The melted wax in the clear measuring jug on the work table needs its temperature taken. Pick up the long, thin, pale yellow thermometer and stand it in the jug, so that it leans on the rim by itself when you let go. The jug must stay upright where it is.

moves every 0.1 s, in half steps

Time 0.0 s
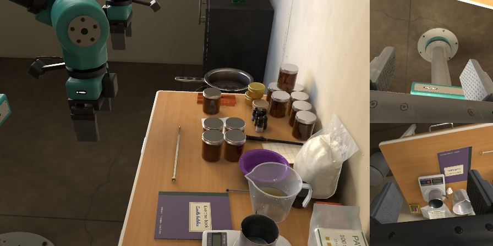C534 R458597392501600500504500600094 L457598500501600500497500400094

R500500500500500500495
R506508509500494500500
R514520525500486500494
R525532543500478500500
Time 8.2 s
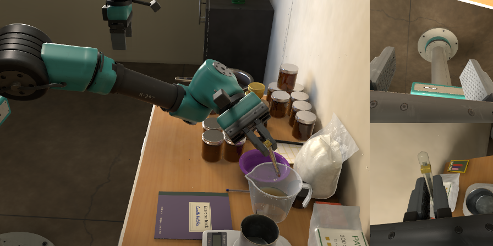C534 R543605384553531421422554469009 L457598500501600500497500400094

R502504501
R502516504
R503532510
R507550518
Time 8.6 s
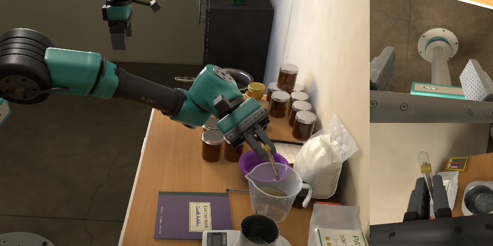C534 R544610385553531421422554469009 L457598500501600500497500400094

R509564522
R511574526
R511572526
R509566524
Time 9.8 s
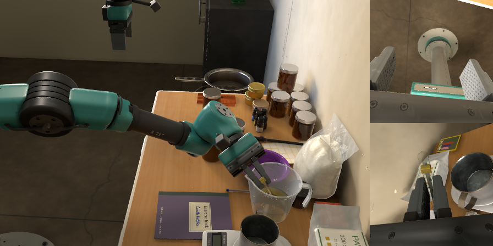C534 R548637393553531421422554469009 L457598500501600500497500400094

hold
R500500500500500500523
hold
hold
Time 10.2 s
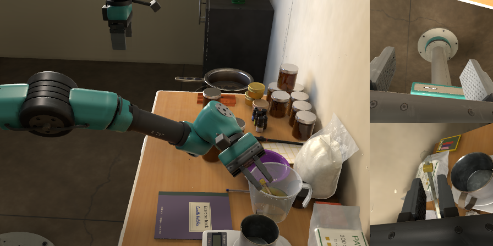C534 R548637393553531421422554469024 L457598500501600500497500400094

hold
hold
hold
R499500502500500500518
R490494513
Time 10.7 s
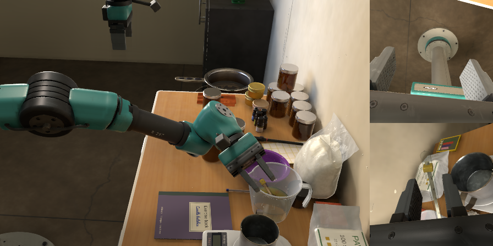C534 R547637393553531421422554469034 L457598500501600500497500400094

R480486527500500500525
R466478539
R453472547499500502516
R446466550
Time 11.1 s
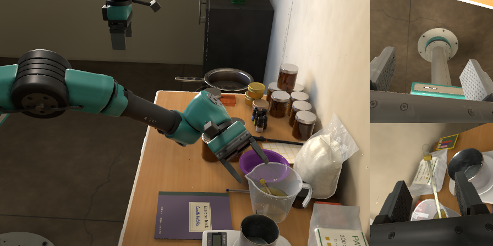C534 R540633401553531421422554469067 L457598500501600500497500400094

R440464550500502500509
R442466544
R446468540500502500509
R453472533
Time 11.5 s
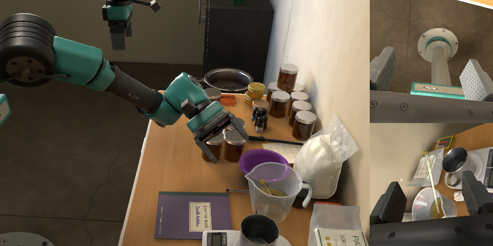C534 R527625412553530421422554469085 L457598500501600500497500400094

R461476526502500501509
R467480521
R476486515
R488494509
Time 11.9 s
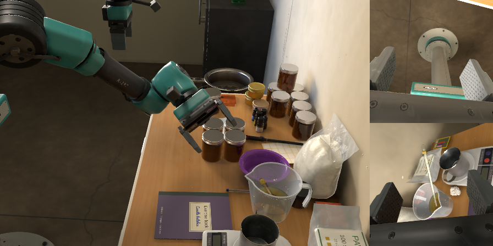C534 R520621416553531421422554469094 L457598500501600500497500400094

hold
R500500500
hold
hold
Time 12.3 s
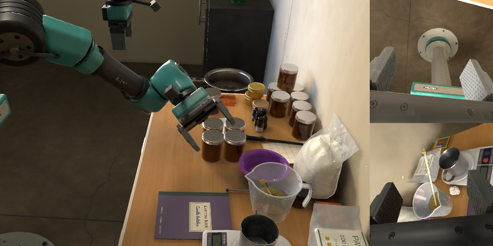C534 R520621417553531421422554469094 L457598500501600500497500400094

hold
hold
hold
hold
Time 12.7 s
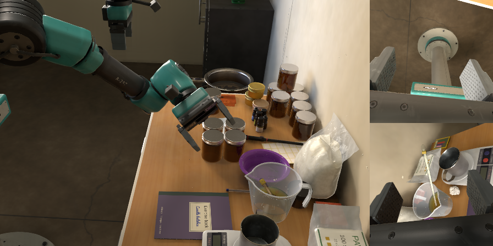C534 R520621417552531421422554469094 L457598500501600500497500400094

done
